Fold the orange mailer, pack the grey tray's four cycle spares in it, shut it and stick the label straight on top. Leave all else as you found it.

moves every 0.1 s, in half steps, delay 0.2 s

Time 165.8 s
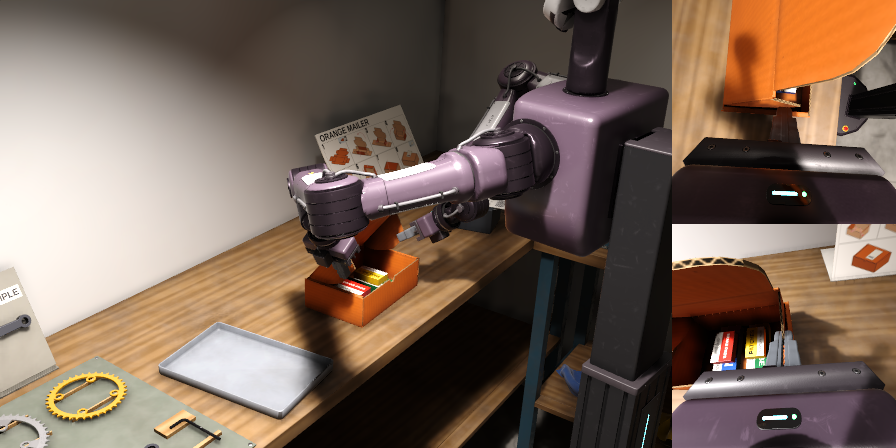C524 R538701680435559548561503579002e609613706 L504703634529587540581500442000e500621536

L468424481483492530540
L467406488483492533540
L475402504487494532540
L479398516488494530540e484456543
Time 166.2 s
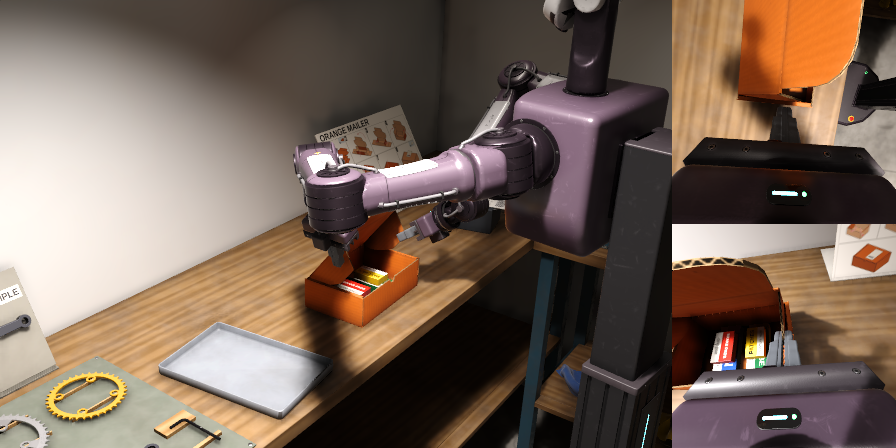C524 R538701680435559548561503579002e609613706 L499689631512594533583508445006e499616536

L487400526490496529540e485436557
L504422537491496527500e488430571
L524450547491496524500e491434582
L543476560492498520500e497436596
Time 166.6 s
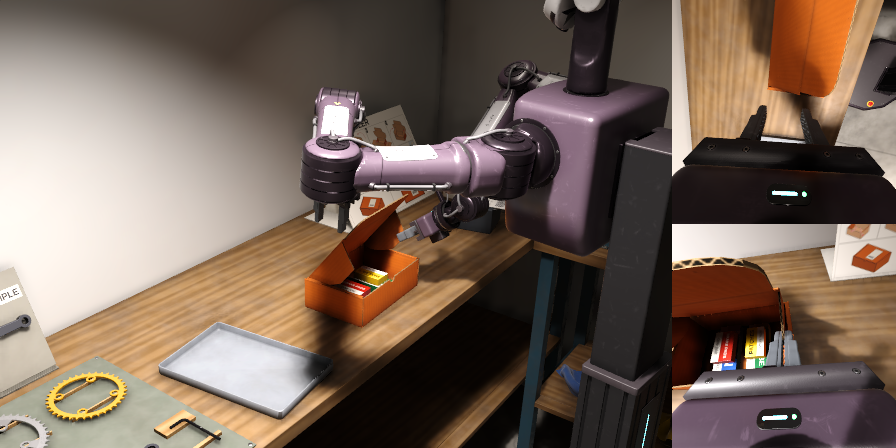C524 R538701680435559548561503579002e609613706 L496669637490596526582523447061e497604547

L556496569495500517500e510428609
L562502572495500517500e525426620
L561504566495500514500e539430616
L549508538497500509500e535448577
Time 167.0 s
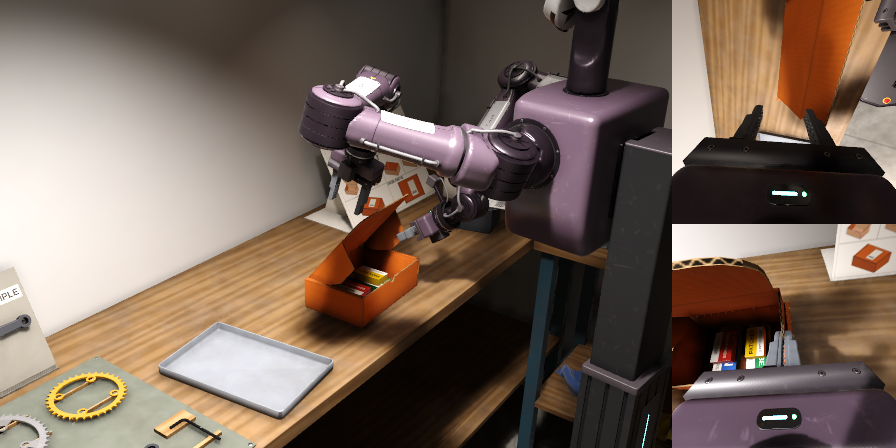C524 R538701680435559548561503579002e609613706 L507667652476595521578532447060e499588570

L537514507e522472538
L532524492e509494520
L531532491
L530540495
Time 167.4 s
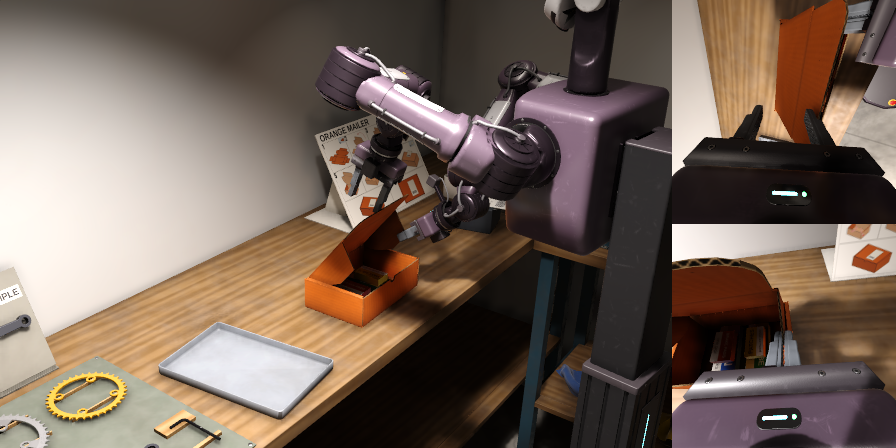C524 R538701680435559548561503579002e609613706 L516670656472594519577534446060e504580581

L526546502
L516550507
L509546508
L509538503
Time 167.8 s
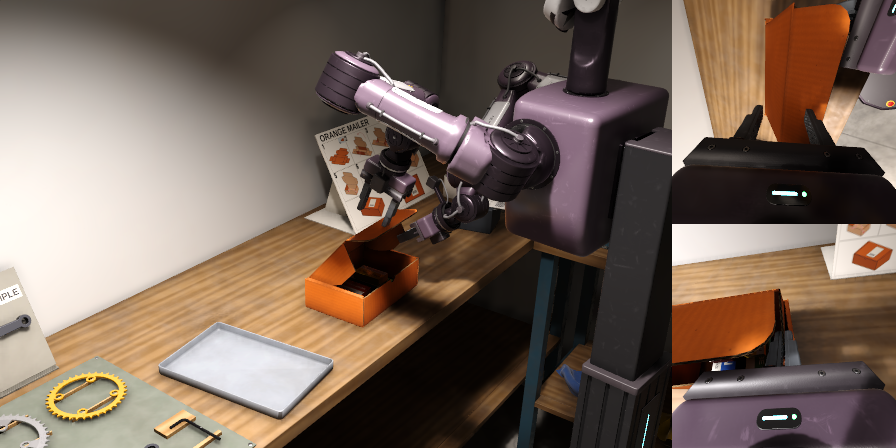C524 R538702680435560548561503579002e609613706 L520679656472594519577534446060e504584586

L510536498
L508530500
L504512501
L500494503
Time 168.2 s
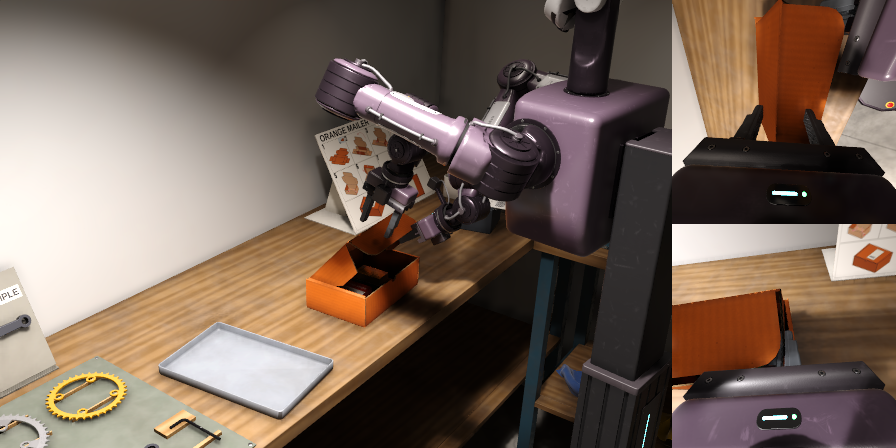C524 R539702680435559548561503579002e609612706 L521684656473594519577533446059e504587588

L496480504e504488498
L497472503
L499474501
L500486500
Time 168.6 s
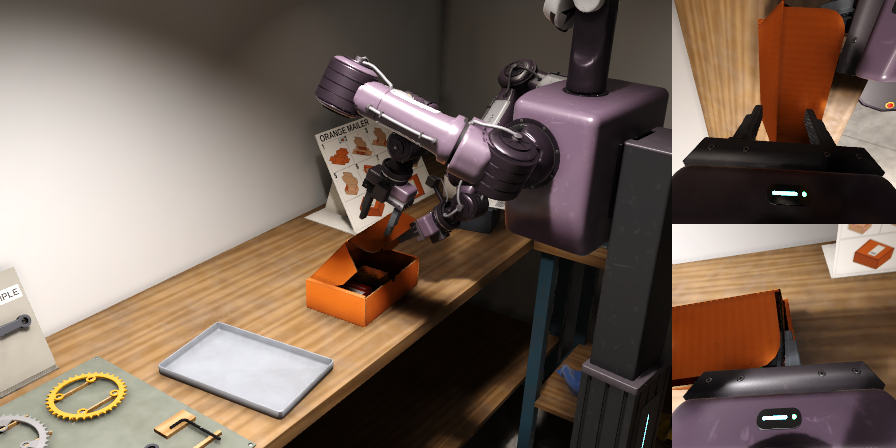C524 R538702680436561547561503579002e609612706 L521681656473594519577533446061e504584587

hold
L501498499
hold
hold
hold
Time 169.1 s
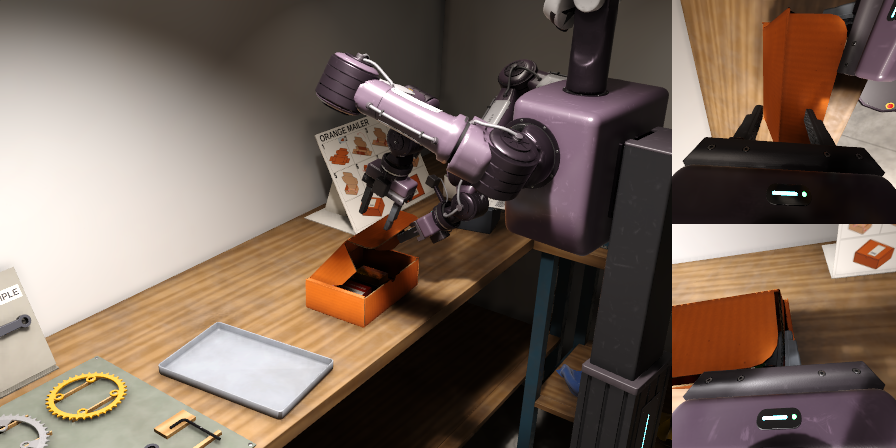C524 R538702680436560547561503579002e609612706 L521679657472594520577534446060e504584586

L500498497
L498498496
hold
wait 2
R500498497503500500518
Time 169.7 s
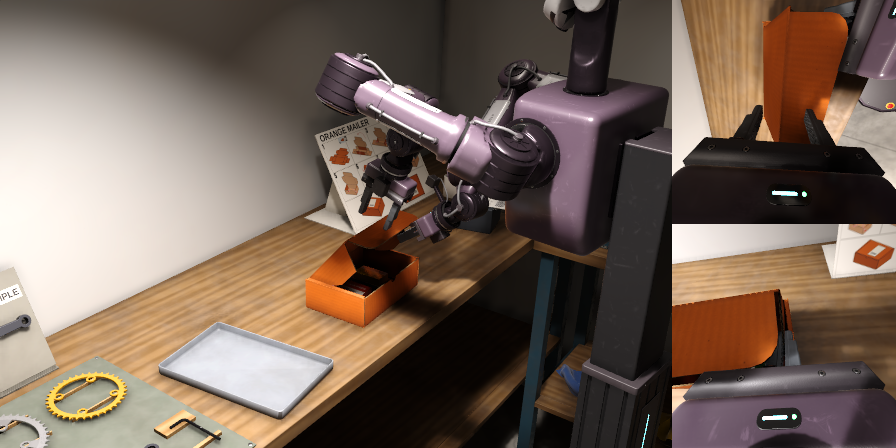C524 R538702680436560547561503579002e609612706 L520679656472594520577534446060e504584586

hold
hold
hold
hold
hold
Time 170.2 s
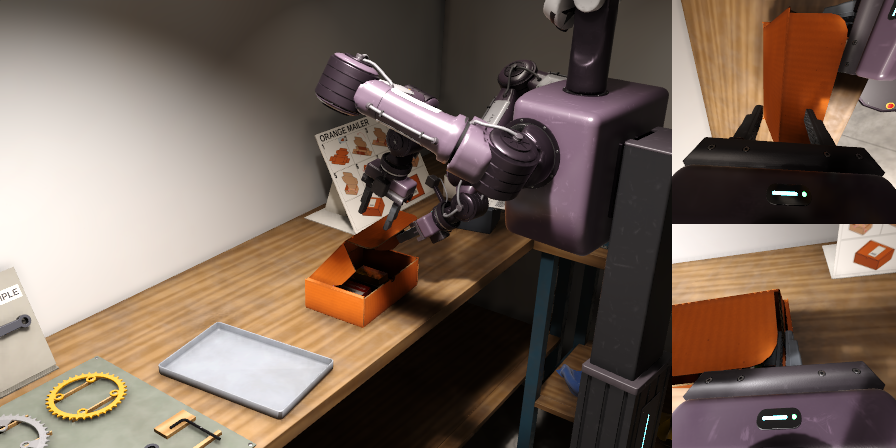C524 R538701680435560547560503580018e609612706 L520679656472594520577534446060e504584586

R508496497500500500500
R521486492500498500500
R527478489500496500500
R522480488
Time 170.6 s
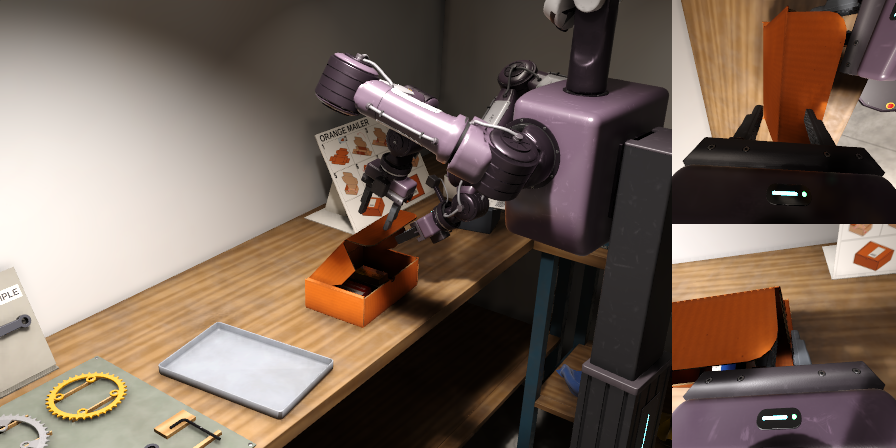C524 R539701679435560547560503580020e610612707 L520679656473594520577534446060e504584586

R524484506496500499500
R536488537487502496500
R540486557479506496500
R536488558473508497500e606452531
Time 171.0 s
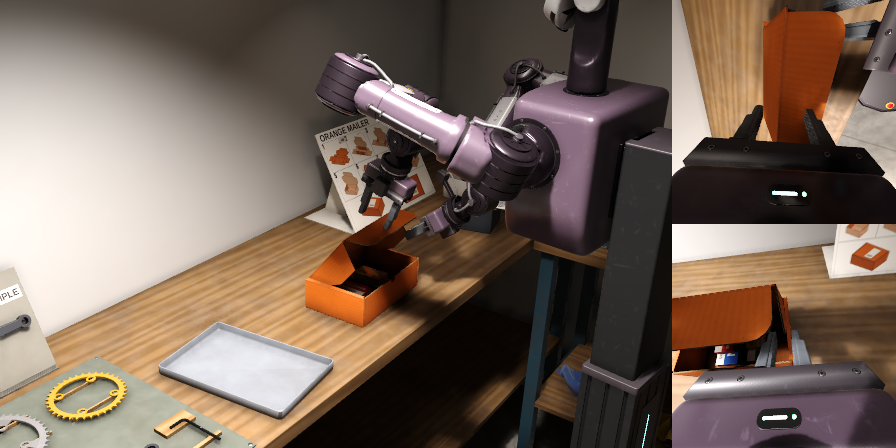C524 R545697680435562544559504581020e617605710 L520679656473594520577534446060e504584586

R524492545467512494500e613506532
R512498528460522493500e587536521
R502502518454528490500e547532511
R495502514453530489500
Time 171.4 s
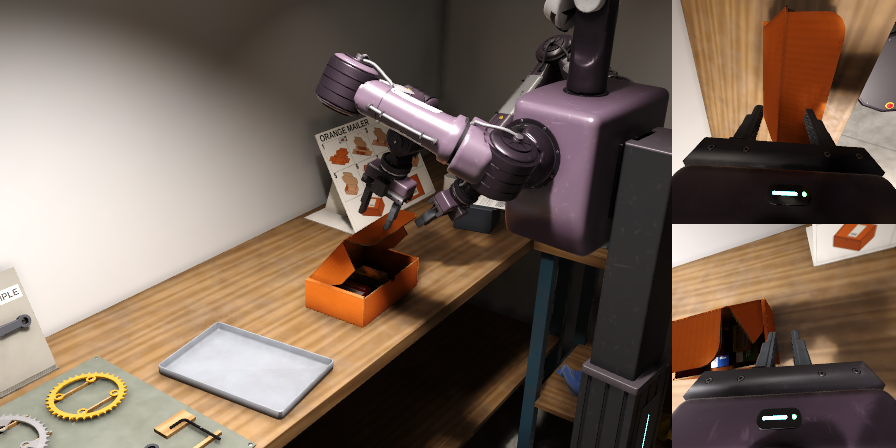C524 R551695691441573534566520572020e639602716 L521679656472594519577534446060e504584586

R493502513453530489500
R493504510453530489500
R492506506456532489500
R489508503459534486500
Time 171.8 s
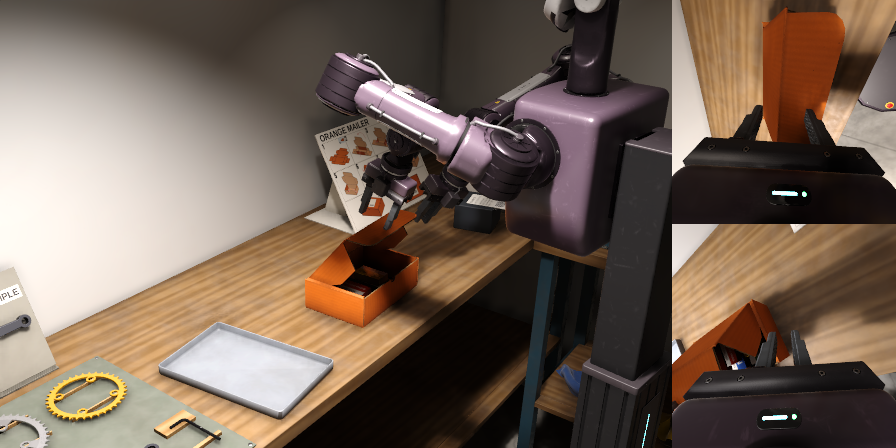C524 R550696695454587516582535544020e643605717 L521679656473594519577533446061e504584586

R483512498461538486500
R479516494466540484500
R476520491467540483500
R474520489467542483500e450518492
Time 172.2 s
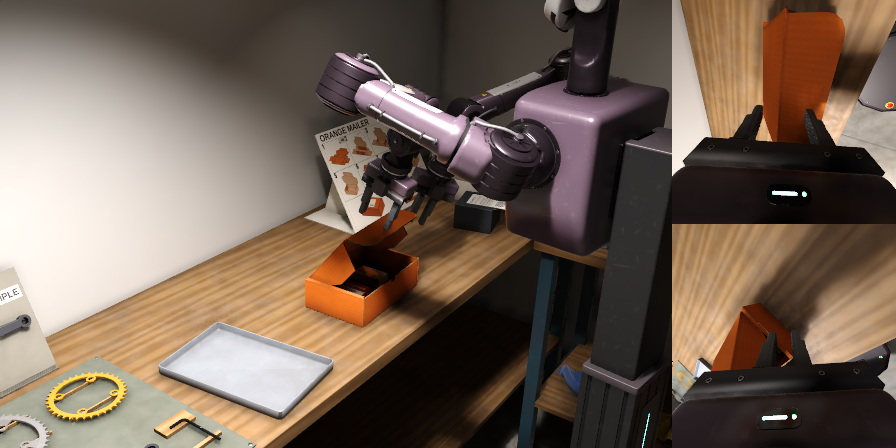C524 R547699696465594499593535508020e637608716 L521679656473594519577534446060e504584586

R476520488467542483500e452520490
R474520487467542485500e457526490
R476520488467542485500
R476518488467542483500
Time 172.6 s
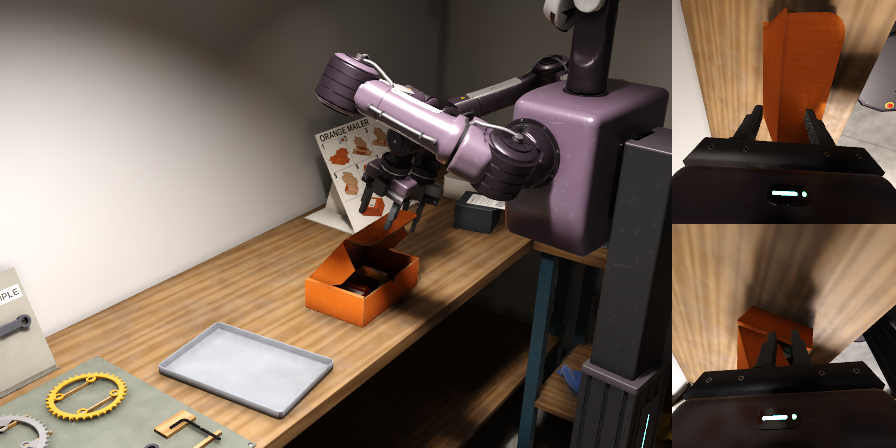C524 R541703694475595483593519470020e627613714 L521679656473594519577534446061e504584586

R481514491474532487500
R491506495489514495500
hold
hold
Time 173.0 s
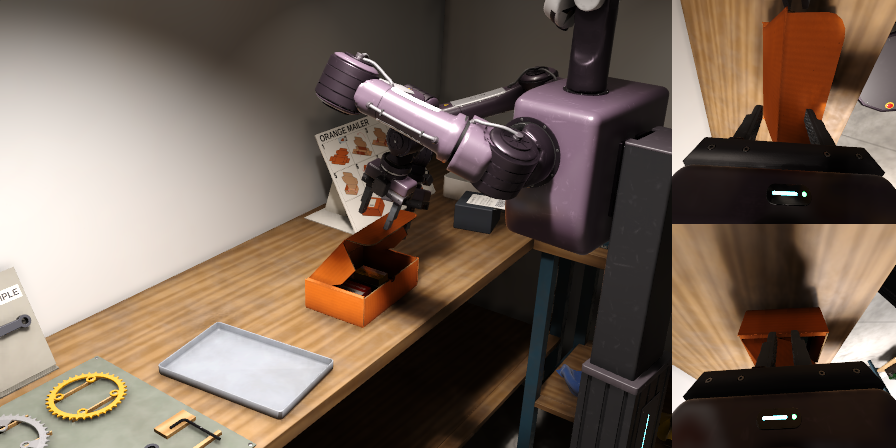C524 R536707692479593469583500444020e622618712 L520679656473594519577533446061e504584586

hold
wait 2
R500498497
hold
R500498497
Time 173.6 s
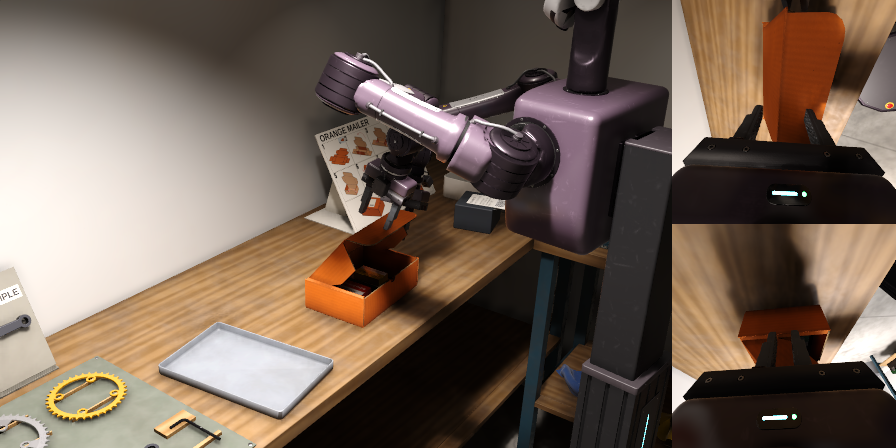C524 R536707692479593469583500444020e622618712 L521679656473594519577534446060e504584586

hold
hold
R495504490500500500540
R490512485500500500540
R491516486500500500540
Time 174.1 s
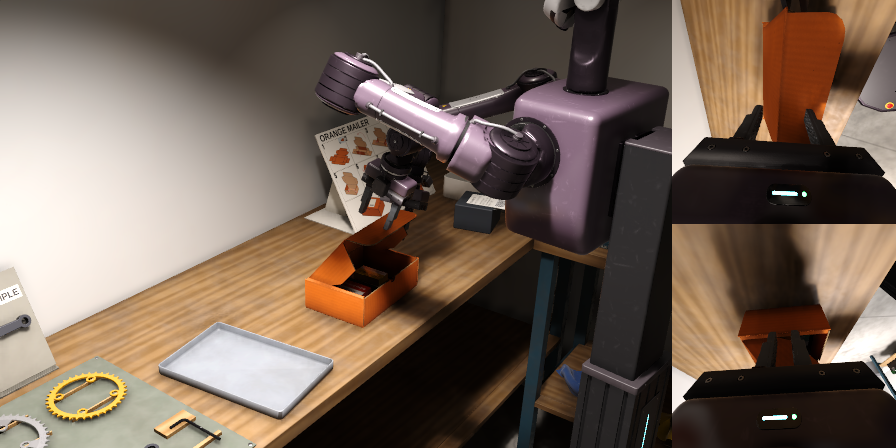C524 R536707691479593469583500444020e621618712 L521679656473594519577534446060e504584586

R497514489500500500540
R498514493500500500530
R500516497 L501502499
R501520499 L500512500500498503500
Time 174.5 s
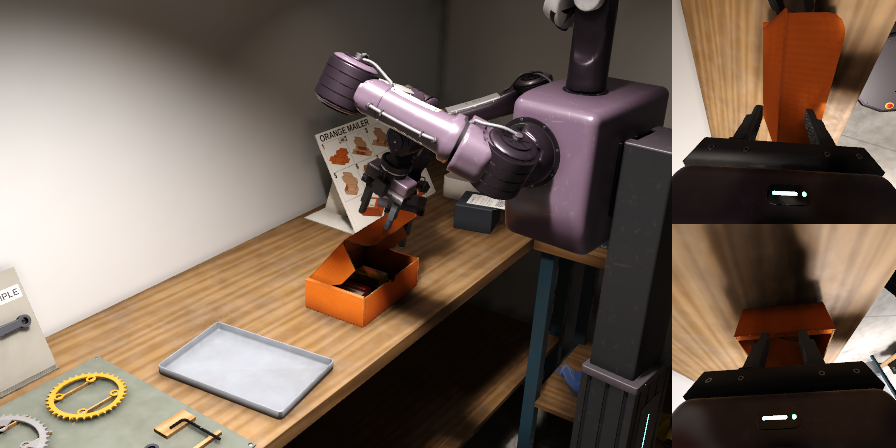C524 R534711689479593469583499444057e619620710 L521679656473594519577534446060e504584586

R501520499 L501522501
R503512497 L510530501500498500500
R503512497 L516534501
R503512497501500499500 L514538505
